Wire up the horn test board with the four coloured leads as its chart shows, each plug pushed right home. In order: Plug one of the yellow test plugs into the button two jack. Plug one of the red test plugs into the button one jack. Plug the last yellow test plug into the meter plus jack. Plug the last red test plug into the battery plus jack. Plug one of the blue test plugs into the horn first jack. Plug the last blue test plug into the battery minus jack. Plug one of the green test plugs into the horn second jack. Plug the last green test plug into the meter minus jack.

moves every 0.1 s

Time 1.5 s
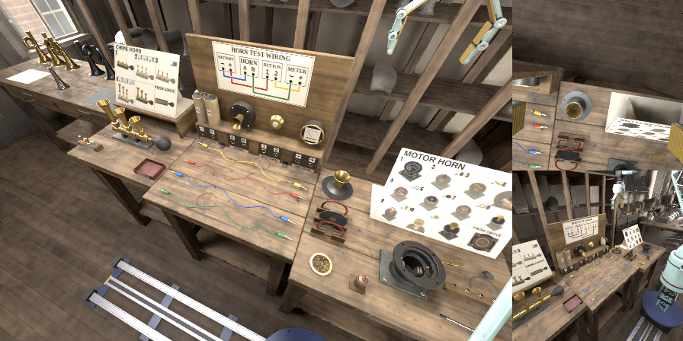C548 R621556412500600500593500463176e580457302

hold
B500500504
B500500515
B500500530
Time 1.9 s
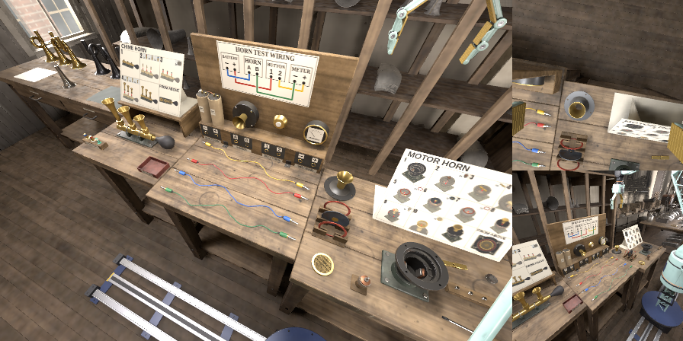C548 R621556412499600500593501463176e581457301

B500500545
B500500557
B500500565
B500500572
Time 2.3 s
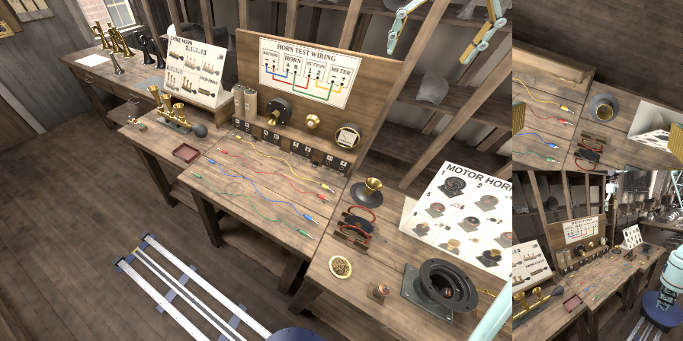C548 R621556412500600500593500463176e580457302

B500500575
B500500573
B500500569
B500500561
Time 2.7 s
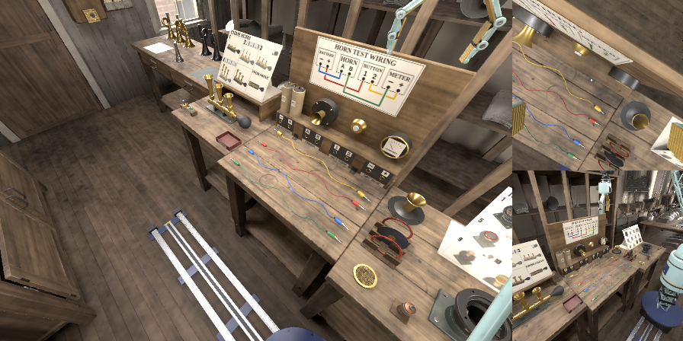C548 R620555412501600499593499463176e580457302

B500500551
B500500539
B500500524
B500500510
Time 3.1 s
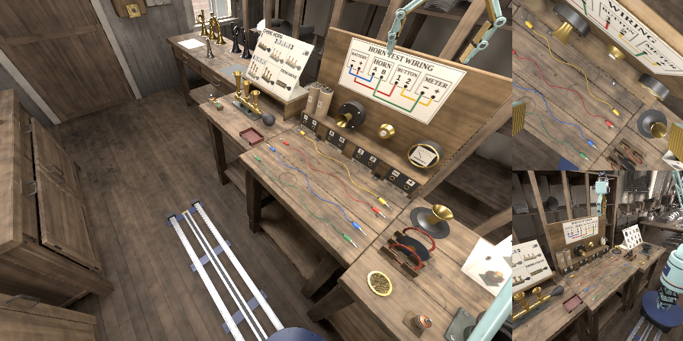C548 R620555412501600499593499463176e580457302

hold
hold
hold
hold
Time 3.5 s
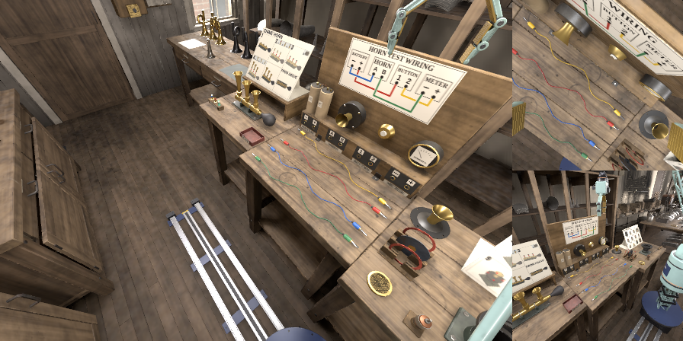C548 R621555412500600500593500463176e580457302

R500500500
R500502500
R500506500e500506500
R500512500e500513500
R500519500e500519500
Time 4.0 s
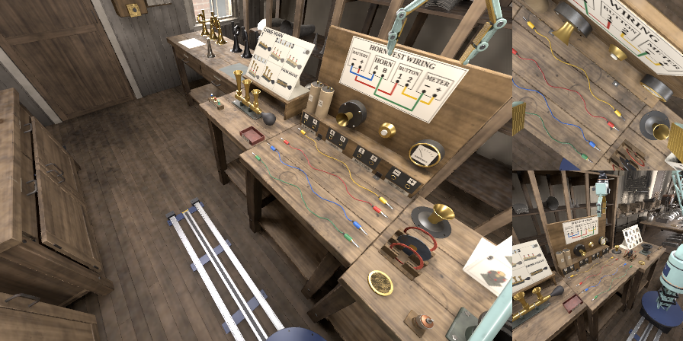C548 R621556412500600500593500463176e580457302

R500523500e500521501
R500526500e500522501
R500526500e500522501
R500523500e500521500
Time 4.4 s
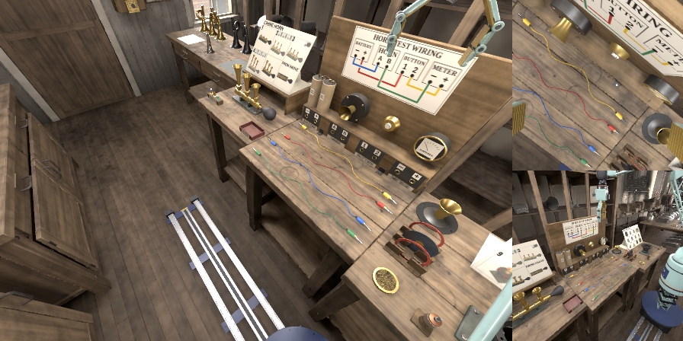C548 R621557412500600500593500463176e580457302

R499519500e499520500
R500519500e499520500
R500521500e500521500
R500522500e500521500
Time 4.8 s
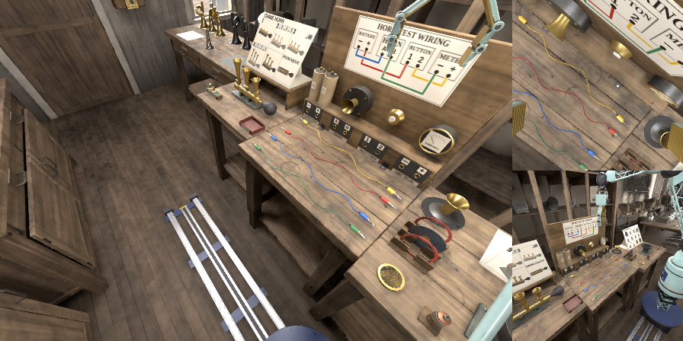C548 R621557412500600500593500463176e580458302

R500520500e500521500
R500519500e500521500
R500521500e500521500
R500521500e500521500
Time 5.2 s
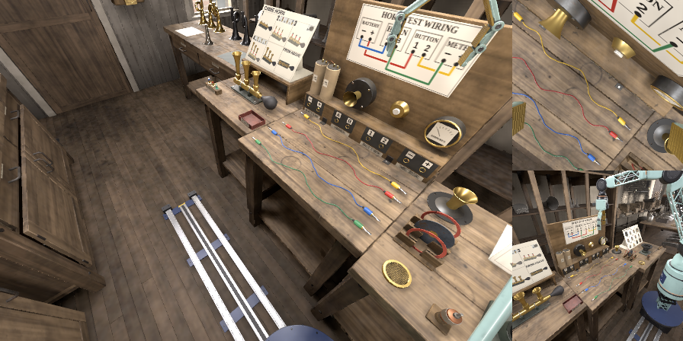C548 R621557412500600500593500463176e580457302

R500521500e500521500
R500520500e500521500
R500519500e499521500
R500516500e499521499
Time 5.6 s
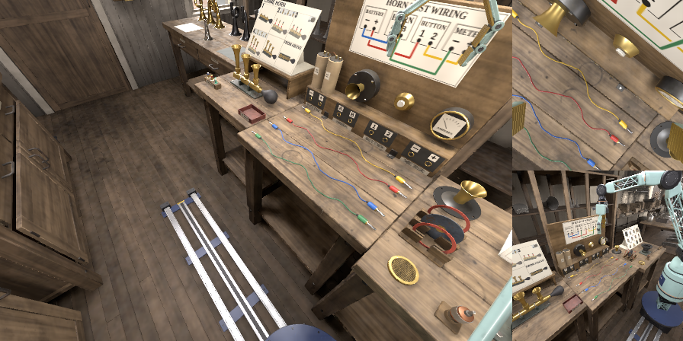C548 R621557412500600500593500463176e580457302

R500510500e499516499
R500504500
R500500500
hold
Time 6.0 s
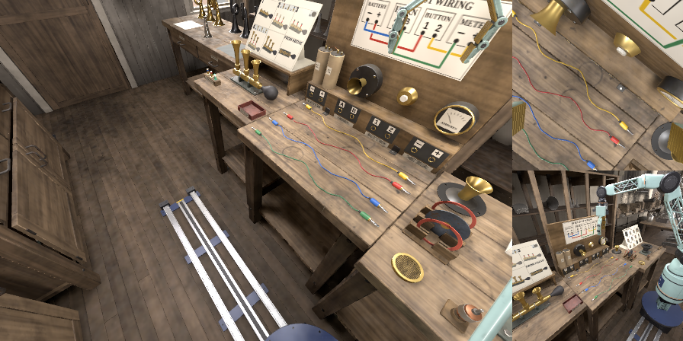C548 R621555412500600500593500463176e580457302

hold
hold
R488505501500498499460
R475510502501495498460
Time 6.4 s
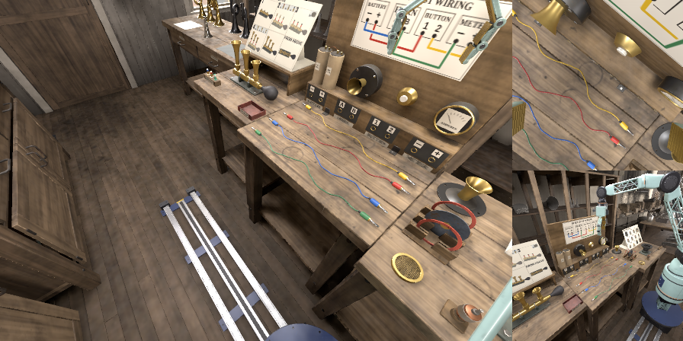C548 R619556412500600500593500464176e579457302

R462515504502493498460
R457517504502492498500
R452519505503491498460
R451519506503490498460
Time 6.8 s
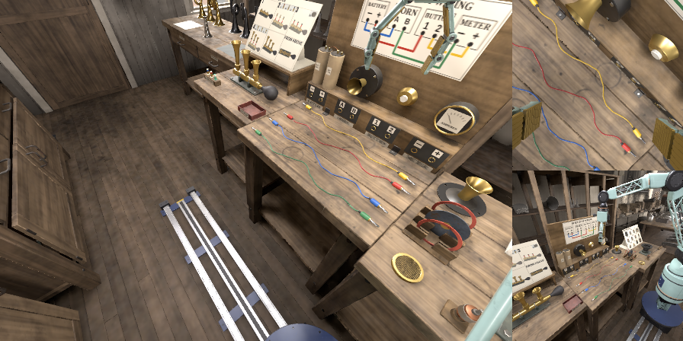C548 R601563414504600503597497475139e570454299

R452520510503489498460
R454522515503489499460
R457524518504488499460
R459524522505488499460
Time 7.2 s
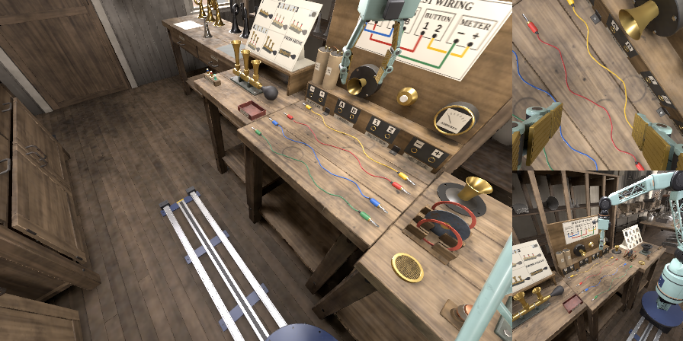C548 R582573420507599507599493491090e561454301

R462525527505487499460
R466526531505487499460
R470527535505487500469
R473526539505487500500
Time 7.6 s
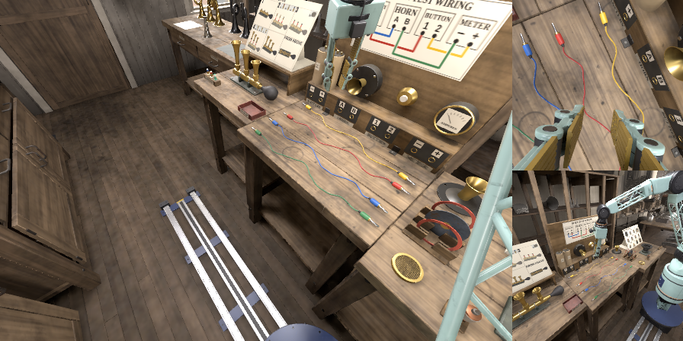C548 R568582430508599513599491507039e555459310

R479526542506486500500
R483526544506486500500
R490524546506487500500
R494524549506488500500
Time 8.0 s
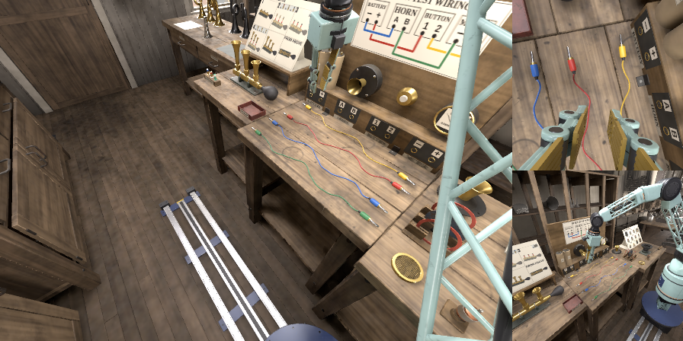C548 R559594450506598520595488528030e553469323

R500523549507489500500
R503521550507489500500
R506520548506490501500
R506518545506491501500
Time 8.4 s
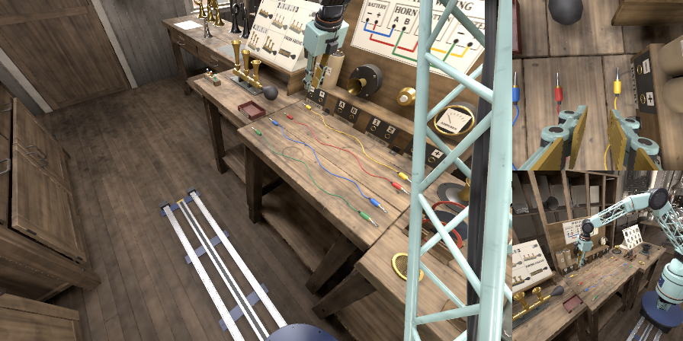C548 R559603471503597526590486542030e554482338

R506515537506493501500
R505510527505494500500
R504505515
hold
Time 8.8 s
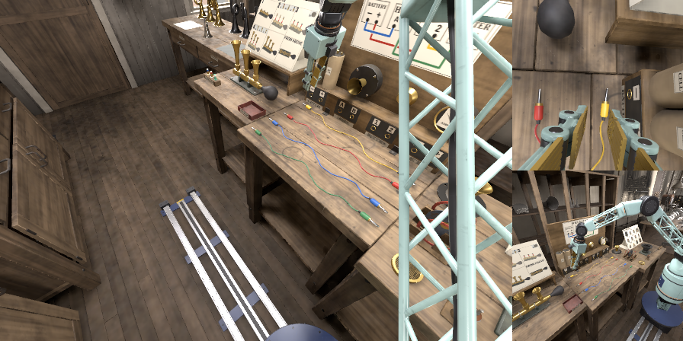C548 R560608482500596529586485549030e556490346

hold
hold
hold
hold
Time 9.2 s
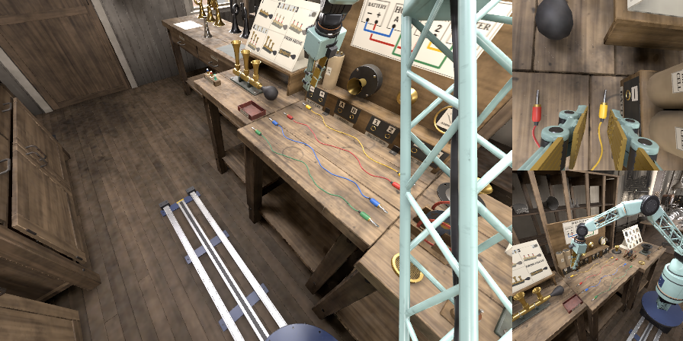C548 R561608483500595531586484549030e556489345

R501499501
hold
hold
hold
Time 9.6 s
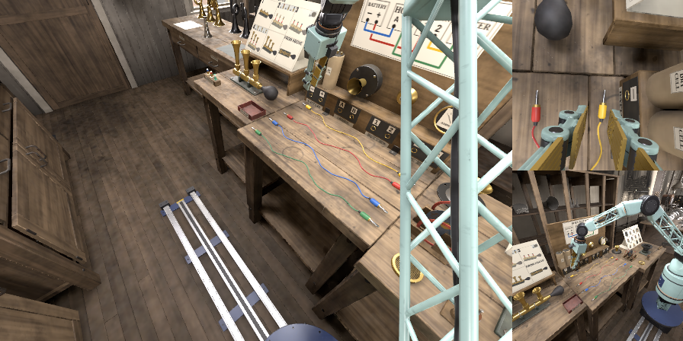C548 R561608483500595531586484549030e556489345

R503511503
R507524507
R510537511
R511541512500499500500
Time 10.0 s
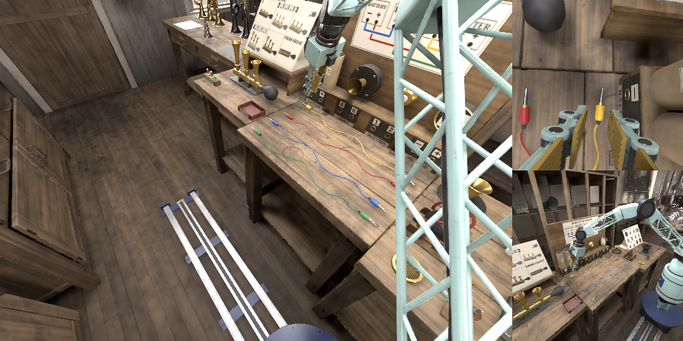C548 R563617485500595531586484549030e558494349

R511541512
R510539509
R506531505
R502523502502500500500
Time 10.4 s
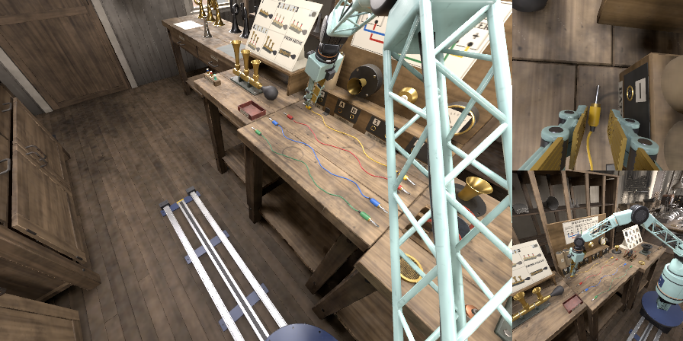C548 R567634489499595530585485550030e560504356

R500518500
R500516500
R500510500
hold
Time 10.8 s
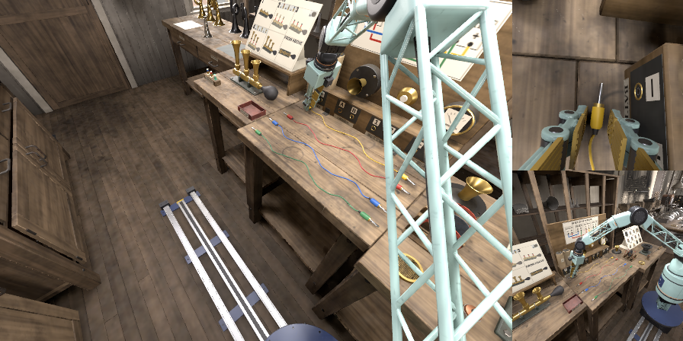C548 R567639489499595531585484550030e561506358

hold
hold
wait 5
R500500500500500500470
hold
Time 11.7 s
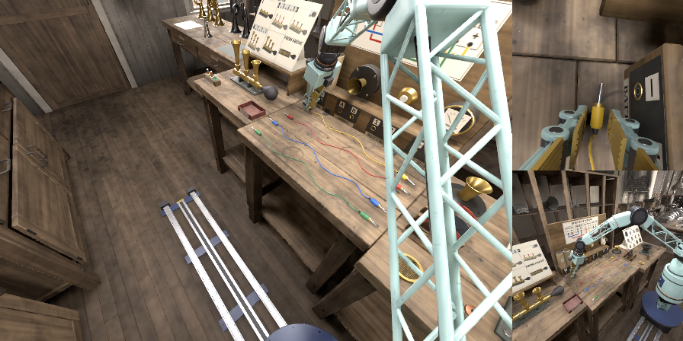C548 R567639489500595532585484550026e560506357

hold
hold
hold
R500501500
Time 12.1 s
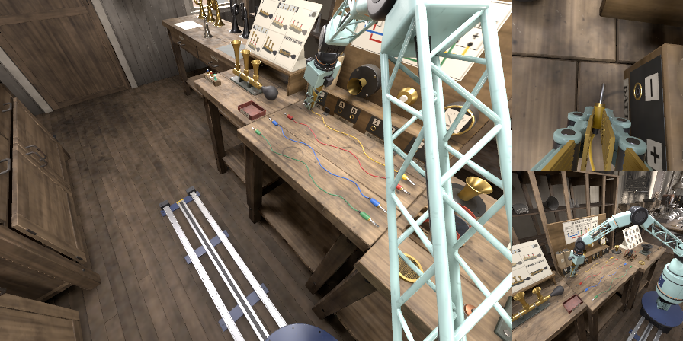C548 R567639489500595532585484550010e560506357

R500496499500503500500
R501486498500507500500
R504479492500512501500
R509479482499515501500
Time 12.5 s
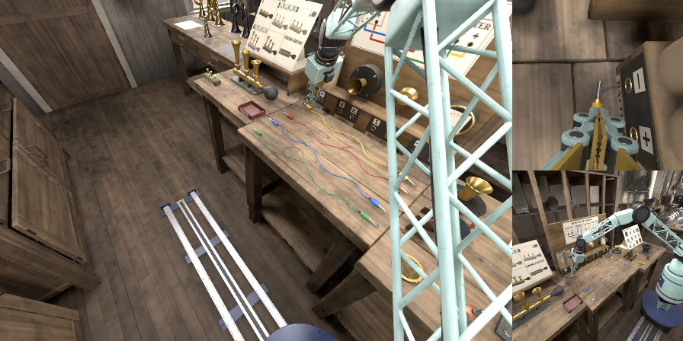C548 R569632487503595532591485539000e560502355

R508489485499511501500
R503497494
hold
hold
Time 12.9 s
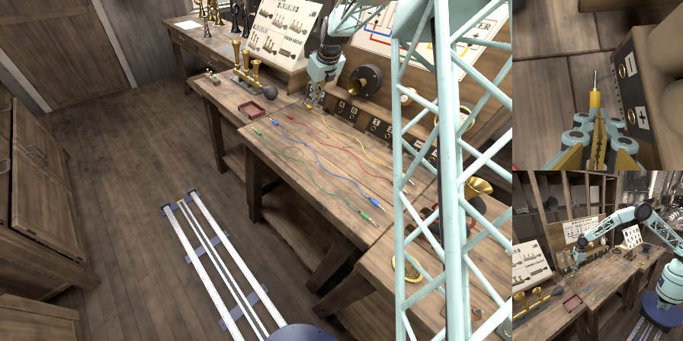C548 R570631484504595531593485533000e560498352

hold
hold
R500500500500500500530
hold
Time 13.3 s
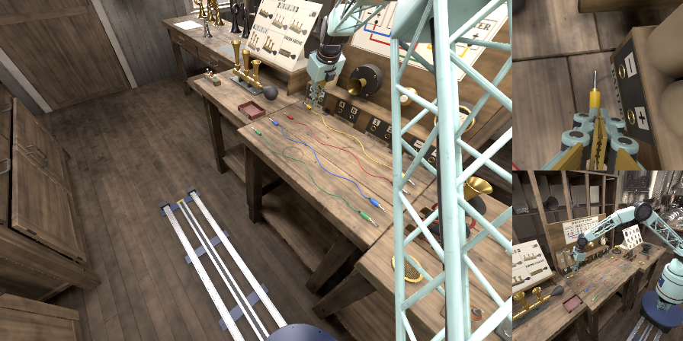C548 R570631484504595531593485533000e560498352

hold
hold
hold
hold
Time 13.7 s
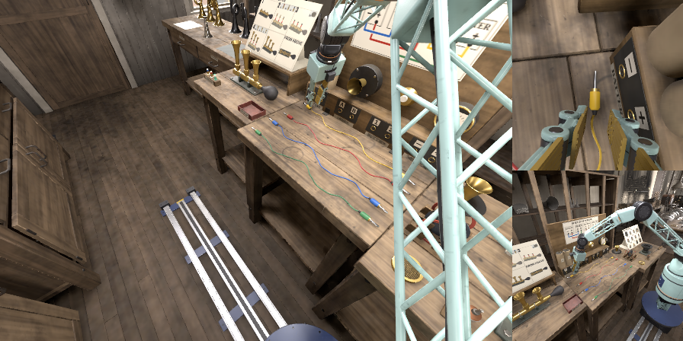C548 R570631484504595531593485533030e560498352

R500495498
R499483495500499500500
R496476494500497500500
R489480498500494500500
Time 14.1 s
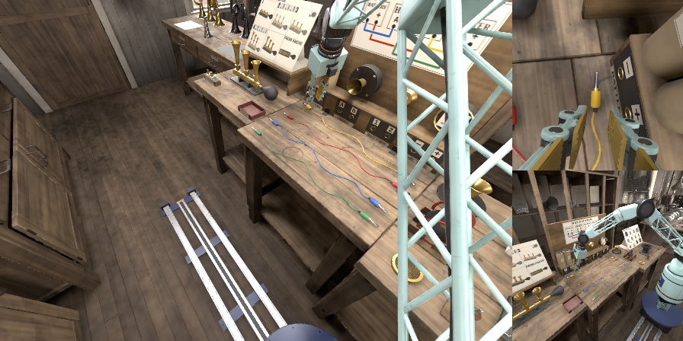C548 R569625483504595531593485534030e559495349

R485493506500493499500
R488504515500493499500
R494509517500495499500
R498509510
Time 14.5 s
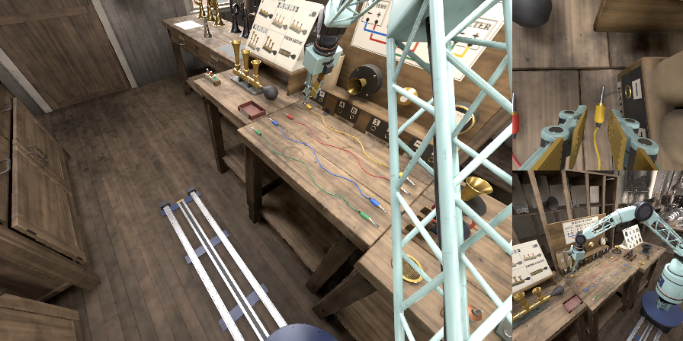C548 R564625487502595531589484543030e557498352

hold
R500499500
hold
hold
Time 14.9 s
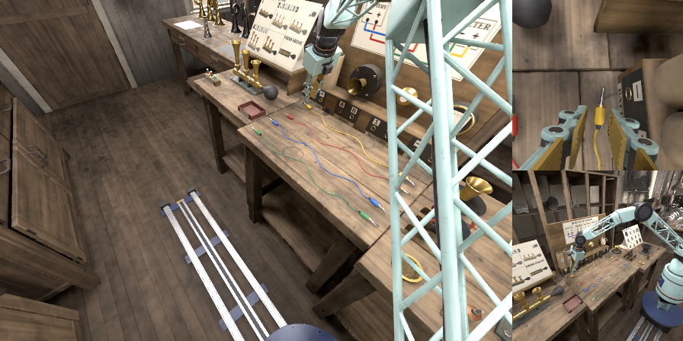C548 R564625488502595532589484543030e557499353

hold
hold
R499500500
hold
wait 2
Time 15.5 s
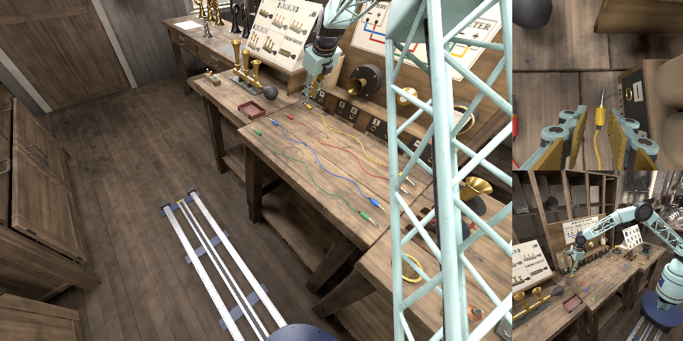C548 R564625488502595532589484543030e557499352

R504509502
R507519505
R508527506
R506525505500499501500
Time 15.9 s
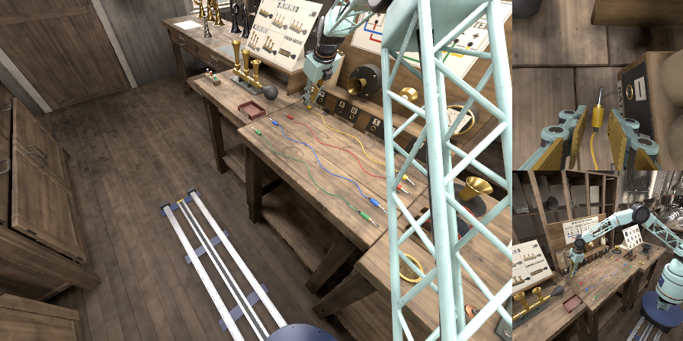C548 R567633489502595531589484543030e559503355

R504520502
R503517500500500500500
R500508500
R500502500
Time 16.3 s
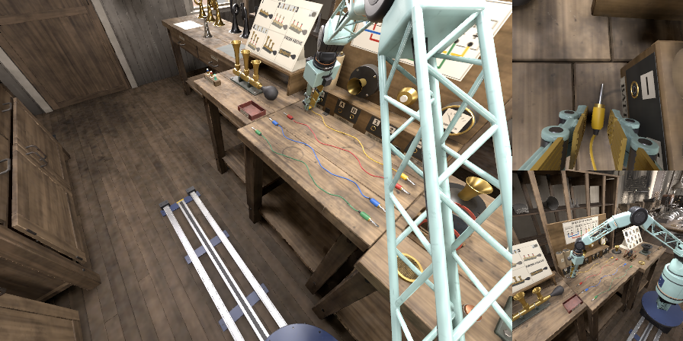C548 R567639490501595531589485544030e560506358

hold
hold
R500500501500500500470
hold
R500500500
